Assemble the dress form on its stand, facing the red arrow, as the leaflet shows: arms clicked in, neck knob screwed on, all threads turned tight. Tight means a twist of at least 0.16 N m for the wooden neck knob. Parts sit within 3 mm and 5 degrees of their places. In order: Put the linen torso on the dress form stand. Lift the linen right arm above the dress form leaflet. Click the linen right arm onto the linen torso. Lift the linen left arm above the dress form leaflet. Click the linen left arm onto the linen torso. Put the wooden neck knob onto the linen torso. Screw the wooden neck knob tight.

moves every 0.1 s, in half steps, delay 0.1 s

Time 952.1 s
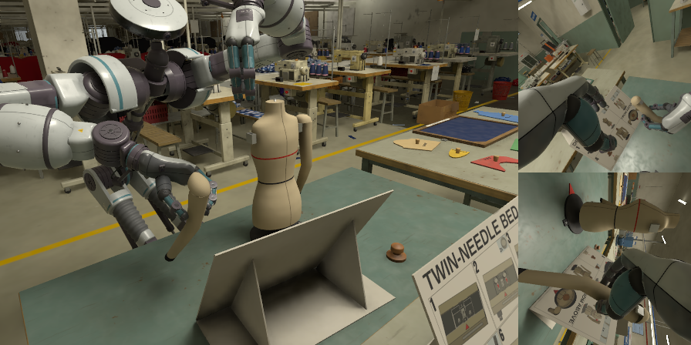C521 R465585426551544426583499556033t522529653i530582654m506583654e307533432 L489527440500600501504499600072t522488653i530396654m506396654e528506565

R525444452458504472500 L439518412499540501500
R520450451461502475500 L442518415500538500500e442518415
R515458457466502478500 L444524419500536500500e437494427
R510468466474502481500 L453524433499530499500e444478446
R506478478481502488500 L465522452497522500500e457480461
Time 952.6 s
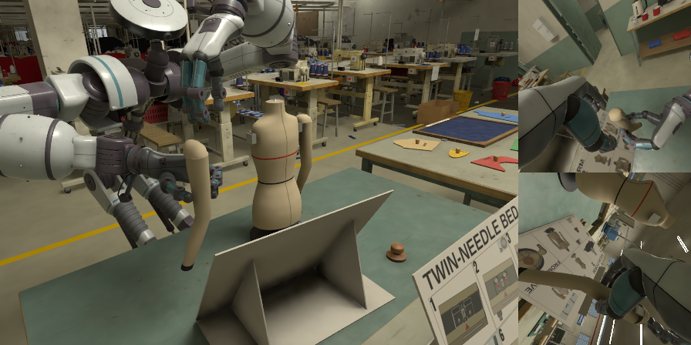C521 R471570414554505416584499554033t522529653i530582654m506583654e309537430 L473532417500600502539498592072t522488653i530396654m506396654e512508543

R504488490488500495500 L480518471497514500500e475490480
L492516488e490494491
R501498499499500499500 L500508497e499494499
L501502501500500500500e502498504
Le500498500
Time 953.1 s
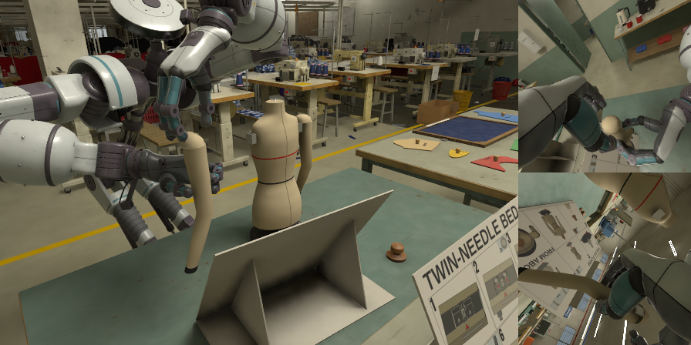C521 R472567412554497416584499554033t522529653i530582654m506583654e310538430 L469536412501600501546499589072t522488653i530396654m506396654e508506540

L500500500
Lt500498500i500501500m500501500
L500504497t500495500i500505500m500504500
L501510496t500494500m500505500e499494504
L500522494500498500500i500505500m500505500e497486503
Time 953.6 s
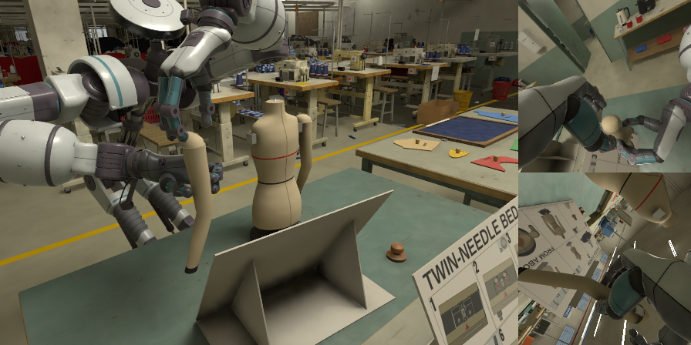C521 R471567412554497416584499554033t522529653i530582654m506583654e310538430 L469537411501600501547499588066t522485653i530399654m506398654e508505540

L501530493500496500500t500496500i500505500m500505500e500494503
L500538494t500497500i500505500m500505500e504506501
L500540497t500497500i500505500m500505500
L501534499t500496500i500505500m500505500
L500524500i500504500m500505500
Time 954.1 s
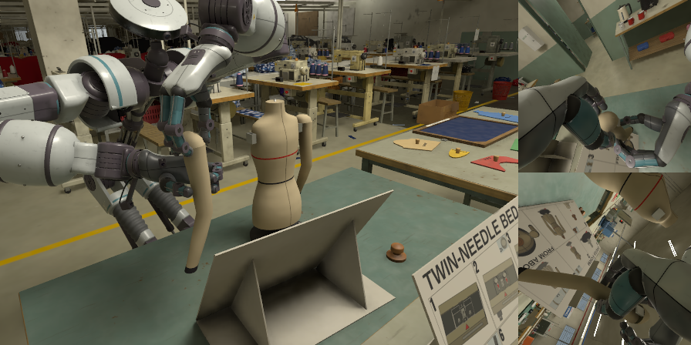C521 R471567412554497416584499554033t522529653i530582654m506583654e310538430 L469546410501600501545499589053t522479653i529406654m506406654e509507540

L500512500t500496500i500504500m500505500
Lt500496500i500504500m500505500
Lt500496500i500504500m500505500
Lt499496500i500504500m500505500
Lt499496500i500504500m500505500
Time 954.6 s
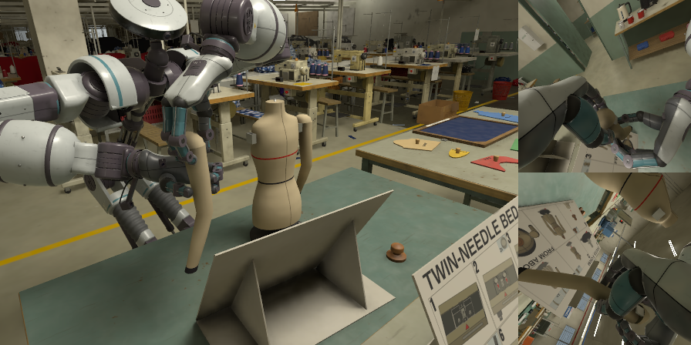C521 R471567412554497416584499554033t522529653i530582654m506583654e310538430 L469548410501600501545499589040t522474653i529413654m506415654e510508540

Lt499500500i500499500m500505500
Lt500498500i500501500m500501500
Lt501484497i500509498m500504498
Lt502473493i500517496m500507497
Lm500508497
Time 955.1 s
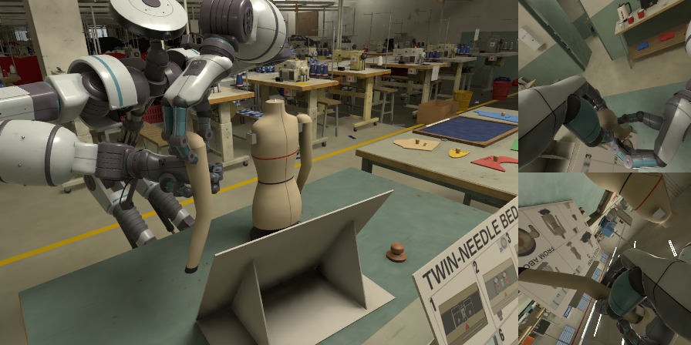C521 R471567412554497416584499554033t522529653i530582654m506583654e310538430 L469548410501600501545499589034t522471653i530415654m506418654e510508540

Lt502474493i500517496m501509497
Li500518495m501510497
Rt503532490i500480494m500489496 Lt502472492i500519495
Rt501515497i500491498m500495499 Lt503467490i499522494m500512496
Rt500499500i499500500m501500500 Lt503465489i499523493
Ri499500500m500501500
Ri500501500
R496500504t500500499m500501500
